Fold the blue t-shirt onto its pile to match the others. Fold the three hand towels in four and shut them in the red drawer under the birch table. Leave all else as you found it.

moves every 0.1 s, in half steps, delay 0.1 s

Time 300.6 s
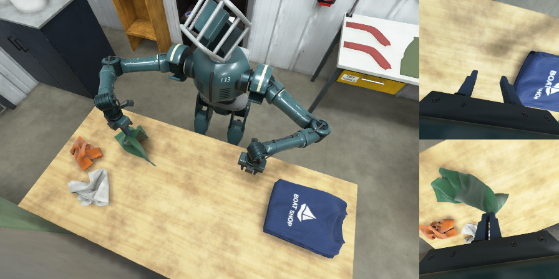C562 R398710370508599489586487450005e376680447 L540736332500600500593500463050e608693361

R546428478494518494500
R547426476493516493500
R548426474492516490500
R547428473493514488500e518464469
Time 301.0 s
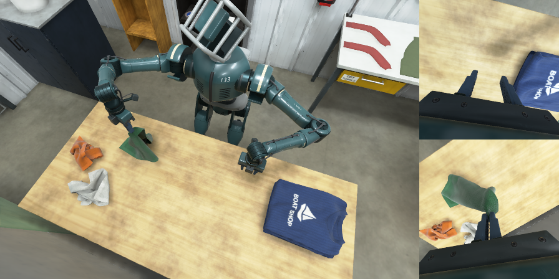C562 R408695366511598483578481441005e378674440 L540736332500600500593500463050e608693361

R547430473492514490500
R549430473491516489500
R552430472491516489500
R553430471491514489500
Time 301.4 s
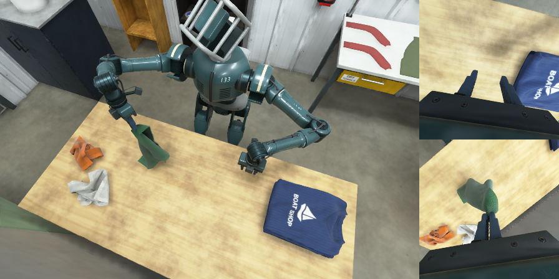C562 R418680360516596476570472434005e382667433 L540736332500600500593500463050e608693361

R554432469491514489500
R555432467491516489500
R555434467491516489500
R557434466491514489500
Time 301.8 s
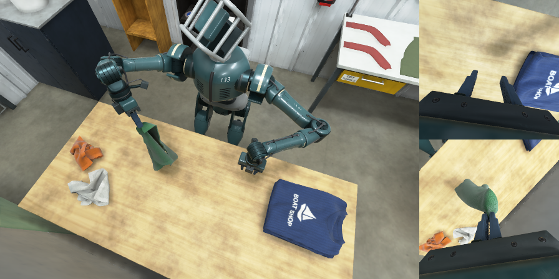C562 R429665354520593468560463429005e389659425 L540736332500600500593500463050e608693361

R557434466491514489500e542458473
R558436464491514489500e545456475
R553442468492514490500
R548450472494512491500
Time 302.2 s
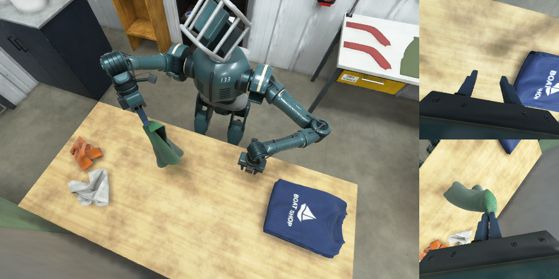C562 R442652347524589461549454426005e398651419 L540736332500600500593500463050e608693361

R535464480494510494500
R523476487495506497500
R512486493
R505494496499502497500
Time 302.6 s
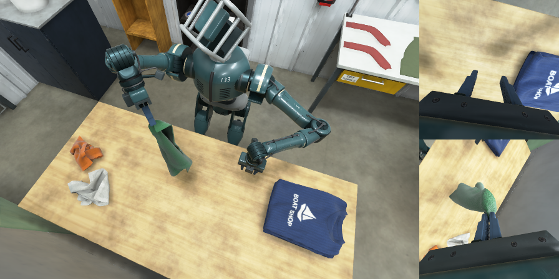C562 R448645343524587457543450425005e405646416 L540736332500600500593500463050e608693361

hold
R498502499498500499500
hold
hold
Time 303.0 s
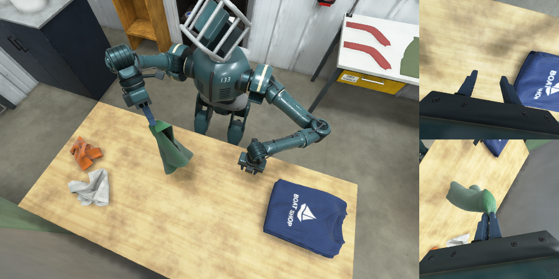C562 R449645342525586456543450425005e405645415 L540736332500600500593500463050e608693361

hold
R500498500
R500492500 L500494500
R502480501e502480501 L500480500e500482500
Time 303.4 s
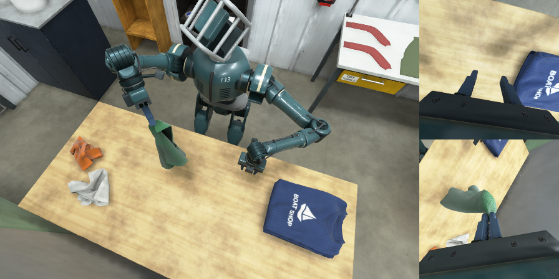C562 R448644342525586456543450425005e405646416 L540736332500600500593500463050e608693361

R502464501e500464500 L500464500e500466500
R500450500e503452499 L500452500e500454500
R500450500e506452499 L500450500e498454499
R500454500e503456499 L500454500e498458499
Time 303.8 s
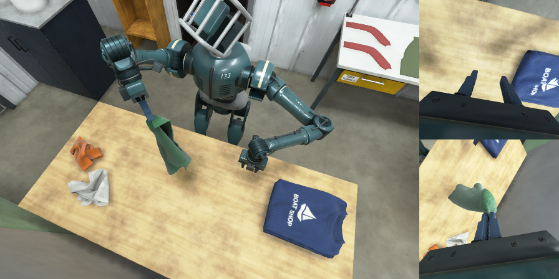C562 R449636342525586456543450425005e406639415 L540728332500600500593500463050e608687361

R500458500e500458500 L500458500e500458500
R500460500e498460499 L499462502e500460500
R499460502e498460499 L500460500e500458500
R499464502e496462499 L500464500e500460500
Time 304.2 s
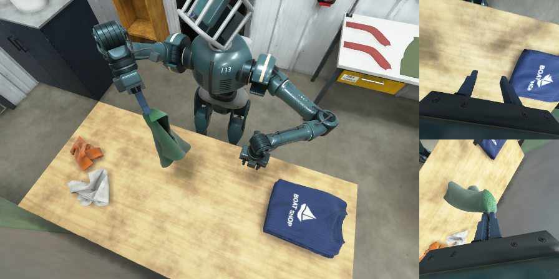C562 R449627342525586456543450425005e406630415 L540719332500600500593500463050e608678361

R500478500e492472502 L500478500e502470501
hold
hold
hold
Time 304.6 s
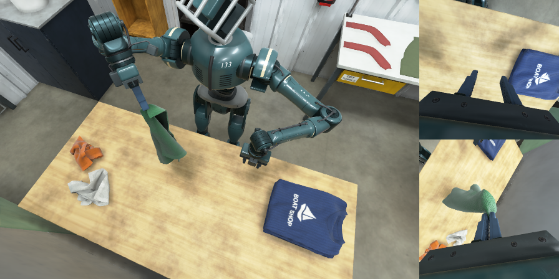C562 R449623343525586456543450425005e405624416 L540715332500600500593500463050e608672361

R500498500
hold
hold
E507499
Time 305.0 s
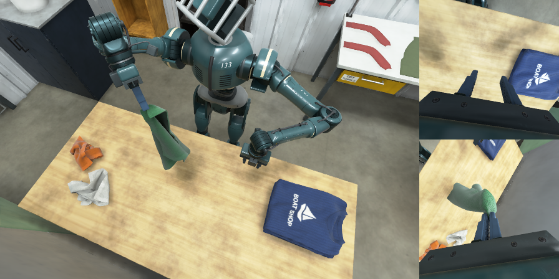C562 R449623342525586456543450425005e405624416 L540715332500600500593500463050e608672361

E530495
E562488
E592483
E605480
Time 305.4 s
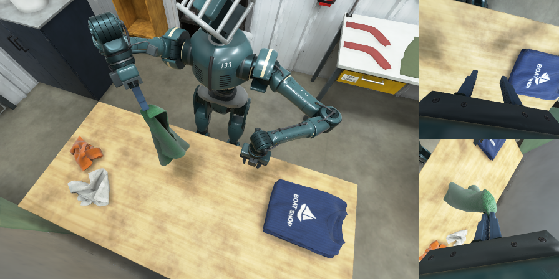C562 R449623342525586456543450425005e405624416 L540715332500600500593500463050e608672361

E598482
E569487
hold
hold
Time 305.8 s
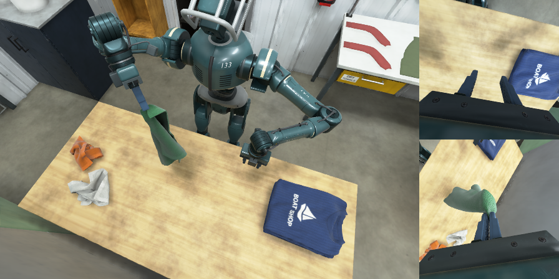C562 R449623342525586456543450425005e405624416 L540715332500600500593500463050e608672361

hold
hold
hold
hold
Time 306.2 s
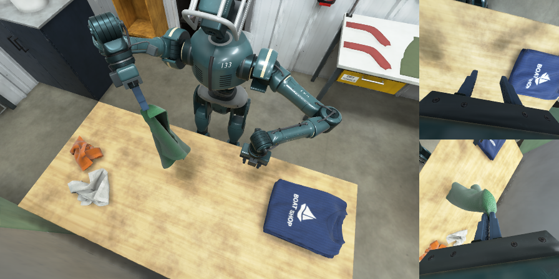C562 R449623342525586456543450425005e405624416 L540715332500600500593500463050e608672361

hold
hold
hold
hold
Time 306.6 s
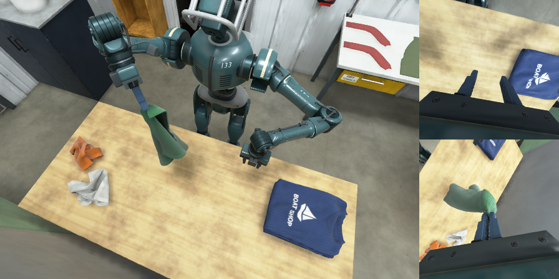C562 R449623342525586456543450425005e405624416 L540715332500600500593500463050e608672361

R500500500501504497500 L500500500501504502500
R500500500502510495500 L497500499500508504500
R498500501506516493500 L495500498498512505500
R499500503507520490500 L493500499499516507500
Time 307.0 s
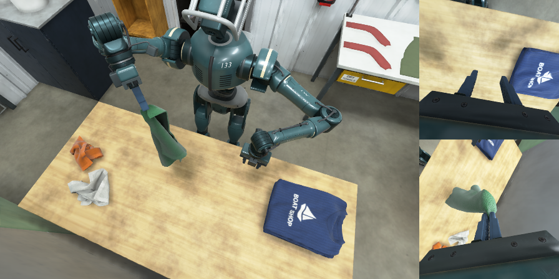C562 R449623342525586456538450422005e405624416 L540715331498600500591502459050e608672361

R501500502508526488500 L492500497500520509500
R501500502508528488500 L490500498499522512500
R499500503509530487500 L490500498499522512500
R499500503509530487500 L490500498499522512500
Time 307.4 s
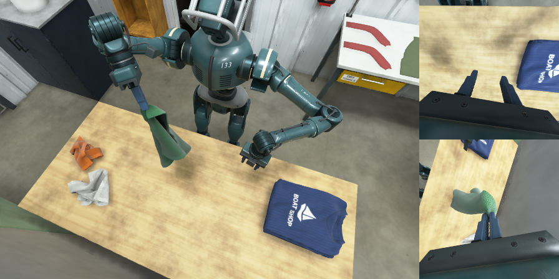C562 R448623343524587457519452414005e405624416 L538715331491600500584508446050e609672362

R499500503509530487500 L488500499499524512500
R501500502509530487500 L488502499499524512500
R501500502509530487500 L488502499499524512500
R499500503508530488500 L488500499499524512500
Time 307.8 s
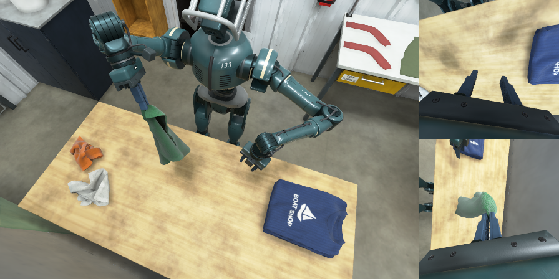C562 R448624343523588458495458409005e406623416 L535715331483599501572514432050e611673363

R499500503507530486500 L489500500499522512500
R499500503509530485500 L489500500499522512500
R499500503509530487500 L488502499499524512500
R501500502509530487500 L488502499499524512500
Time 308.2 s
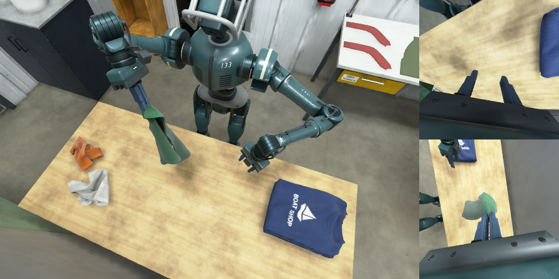C562 R448624344522588459471465411005e406622417 L533715331475597504558518421050e611674364

R501500502509530487500 L487502501499524512500
R499500503509530487500 L488500503499522512500
R499500503508530488500 L487500501499522512500
R499500503507530486500 L489502500499524512500
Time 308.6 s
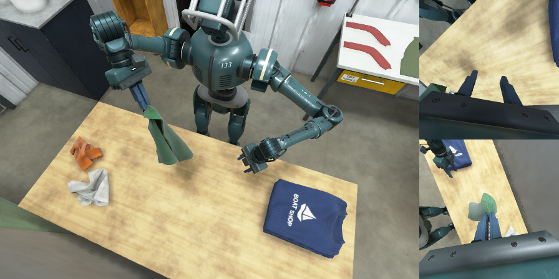C562 R448624344521589460449475417005e407621417 L530716331468594508542522412050e612675364

R500500504509530485500 L487502501499524512500
R500500504509530487500 L488502503499522512500
R501500502509528487500 L488502503498520514500
R501500502508530488500e503490507 L487502501496518515500
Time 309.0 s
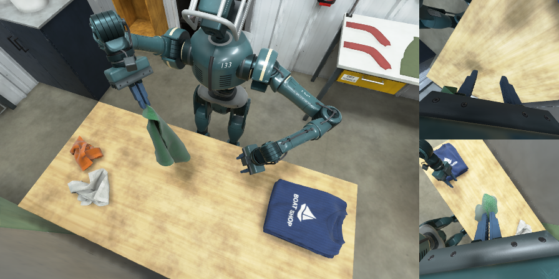C562 R448624345521590461431486429005e407621418 L528716331462591513524524406050e611676364

R499500503508530488500 L487502501497516517500
R499498503508530488500 L487502501496512520503e509500509
R499498503508530488500 L486502502496510520500e511496510
R501500502508532488500 L486502502496510520500
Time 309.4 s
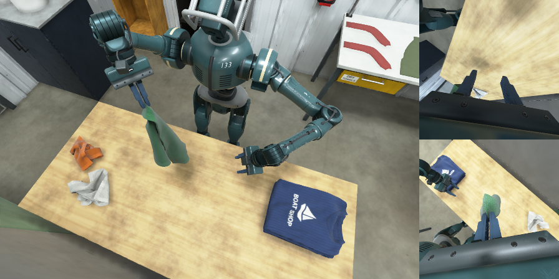C562 R448624345521590462416497446005e407619419 L525717331452586515511523403053e612677366

R499500503508532488500 L486504502496512520500
R499500503508532490500 L486506502496512521500
R501500502508530490500 L484506503496512521500
R501500502506530489500 L485504500496510520500
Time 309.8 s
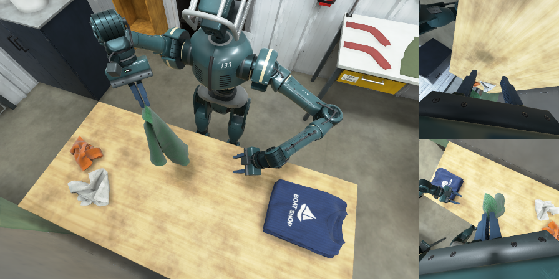C562 R448624346519591463406506467005e408618419 L522718332441579518499521402053e614678367

R499500503506530489500 L486506502496510520500
R497500503508530488500 L484506503496510520503
R499498503508532488500 L485508505496512521500
R501498502508532490500 L484508503496512521500
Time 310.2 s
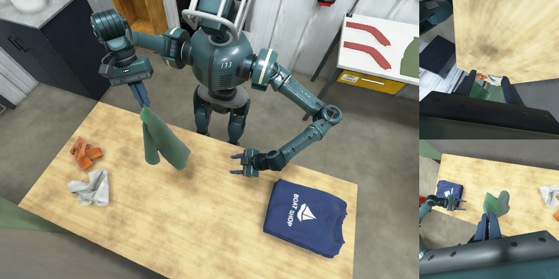C562 R448624346519591464402516488005e408617420 L518719332431570520489517402056e614680368

R501500502508532490500 L485508505495510522500
R499500503508530488500 L485508505494510520500
R500500504508530488500 L485508505496510520500
R499500503508530488500 L485508505496512520503
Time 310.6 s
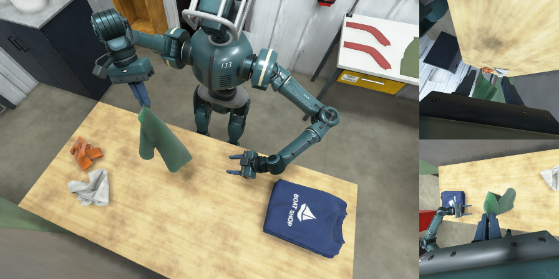C562 R448624347519592465404524512005e409616420 L515721333423560524478511403056e614683369

R499500503508530490500 L485510505496512520500
R499500503508530490500 L485510505496510520500
R501500502507528490500 L485508505497510519500
R501500502505524491500 L486508504497508517500
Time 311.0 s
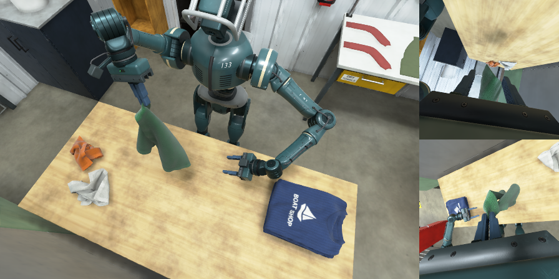C562 R448624347518593467411530534005e410615421 L512723334418549529469504405059e613687369

R501498502503518492500 L491506504497506512500
R499498503502514495500 L495504502497504508500
hold
hold
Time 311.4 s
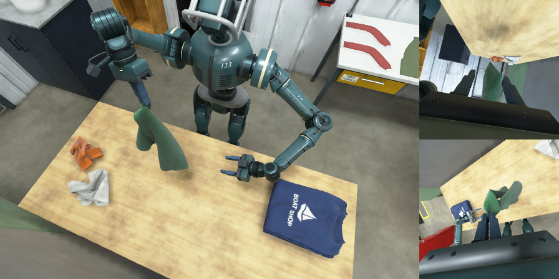C562 R448624348518593467417533546005e410615421 L510724335415543531465500406059e611691369

hold
hold
hold
hold
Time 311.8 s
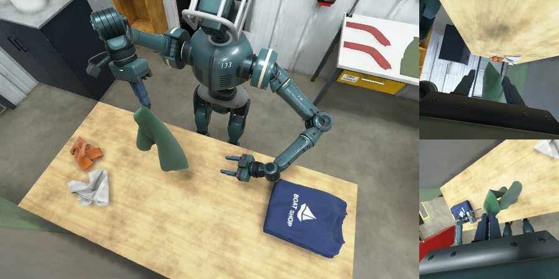C562 R448624348518593467417533546005e410615421 L510724335415543531465500406059e611691369

hold
hold
hold
hold
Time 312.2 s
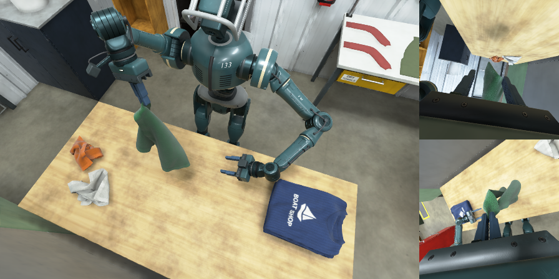C562 R448624348518593467417533546005e410615421 L510724335415543531465500406059e611691369

hold
hold
hold
hold
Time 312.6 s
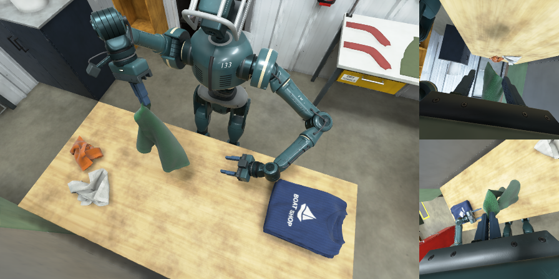C562 R448624348518593467417533546005e410615421 L510724335415543531465500406059e611691369

hold
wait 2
R500500500501506497500
R500500500503510497500
R500500500504516494500
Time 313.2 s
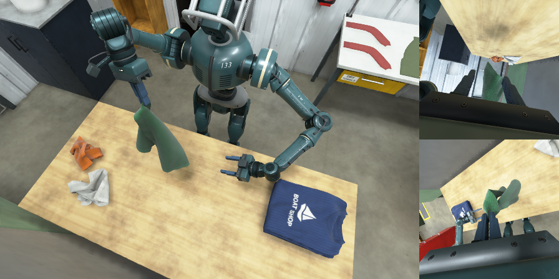C562 R448624348518593467419533548005e410615421 L510724335415543531465500406059e611691369

R500500500505522491500
R500500500505528491500
R500498500507532490500e506490508
R502498499506532489500
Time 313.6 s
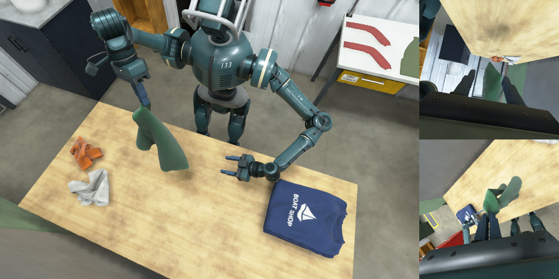C562 R448624348518593467430535562005e410614422 L510724335415543531465500406059e611691369

R500500500506532489500
R500500500506532489500
R500500500507532490500
R500500500507532490500
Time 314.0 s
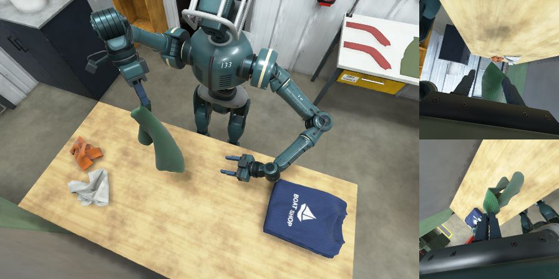C562 R448624348518593467449537578005e411613423 L510724335415543531465500406059e611691369

R500500500506532489500
R500500500506532489500
R498500501506532489500
R500500500506532489500
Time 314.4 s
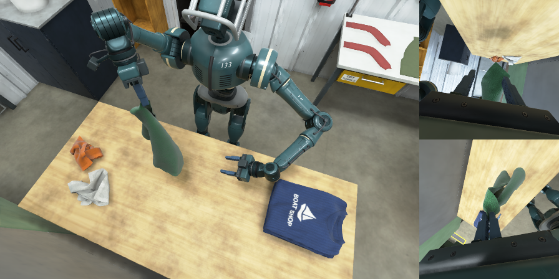C562 R448624348517593468472536589005e411612423 L510724335415543531465500406059e611691369

R500498500506532489500
R500498500507532490500
R500500500507532490500
R500502500506530489500
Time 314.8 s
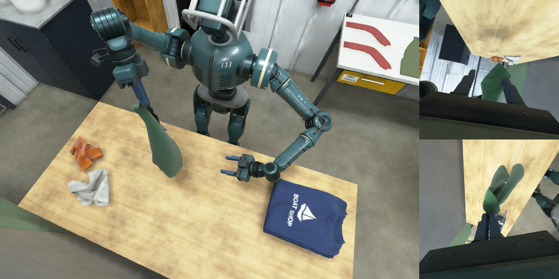C562 R448624348517593468496533594005e412611424 L510724335415543531465500406059e611691369

R500500500506532489500
R500500500506532489500
R500500500506532489500
R500500500506532489500
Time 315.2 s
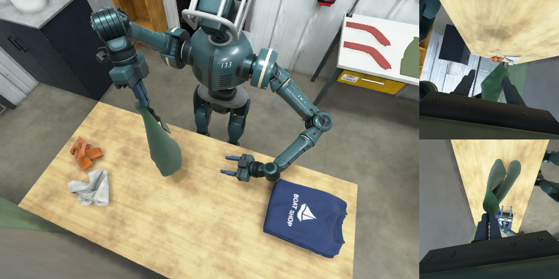C562 R448624348517593469521528594005e413610424 L510724335415543531465500406059e611691369

R500498500507532490500
R500498500507532490500
R500500500506530489500
R500500500506528489500
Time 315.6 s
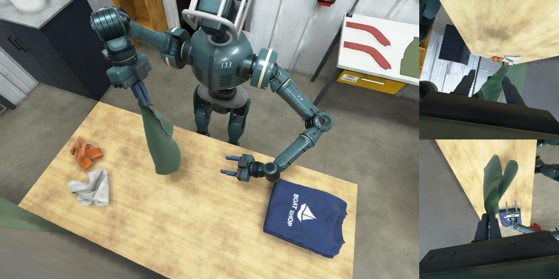C562 R448624348517594470543521588005e414610424 L510724335415543531465500406059e611691369

R500500500505526491500e507492506
R500500500504520494500
R503500501503512497500
R500500500501506497500
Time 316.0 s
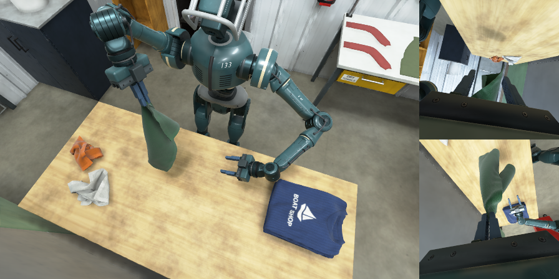C562 R448624348517594470558515580005e415608425 L510724335415543531465500406059e611691369

hold
hold
hold
hold
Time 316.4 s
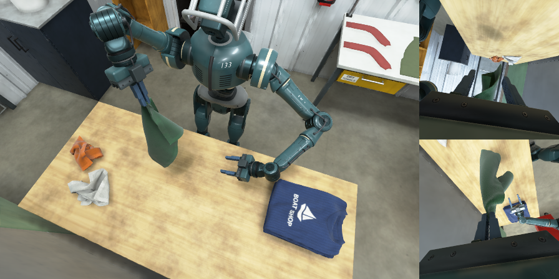C562 R448624348518594470560514579005e415608425 L510724335415543531465500406059e611691369

hold
hold
hold
hold
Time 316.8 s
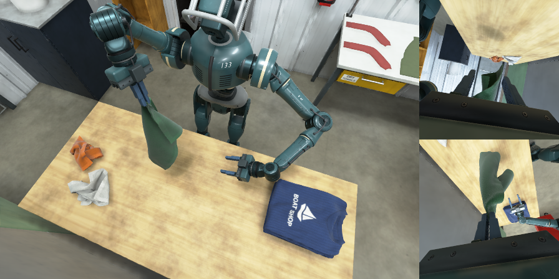C562 R448624348518594470560514579005e415608425 L510724335415543531465500406059e611691369

hold
hold
hold
hold
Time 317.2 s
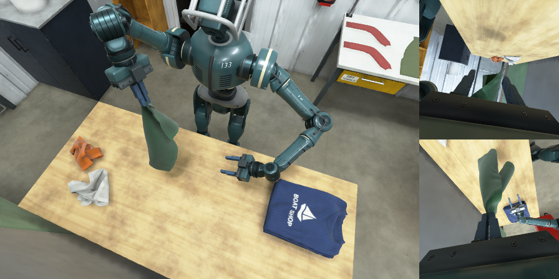C562 R448624348518594470560514579005e415608425 L510724335415543531465500406059e611691369

hold
hold
hold
hold
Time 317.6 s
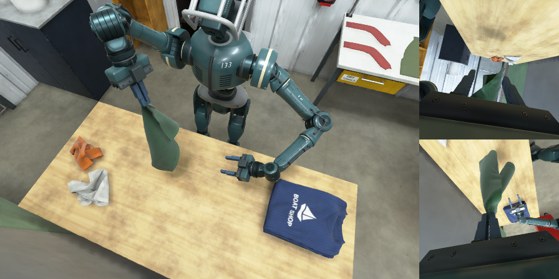C562 R448624348518594470560514579005e415608425 L510724335415543531465500406059e611691369

hold
hold
hold
hold
